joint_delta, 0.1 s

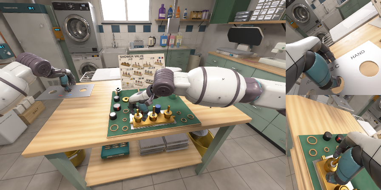R joints 116 51 -86 122 68 -60 33, 657 -64 76, 1 0 -100, 73 68 0, 33, tips 21 21 153, 21 95 155, 8 55 94. L joints 97 49 -50 89 49 -69 32, 924 344 142, 19 0 -98, -98 0 -19, 50, tips 22 -23 153, 30 -93 155, 6 -94 155. Torso joints 389. Base. Head -10 33. Camera 239 -16 479, 83 -14 -55, -17 -99 0

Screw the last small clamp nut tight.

R496503507452657548236501t500500500i500500500m500500505 L503499500499502496499485t501485498i500509499m500503499 B500500500 E500501
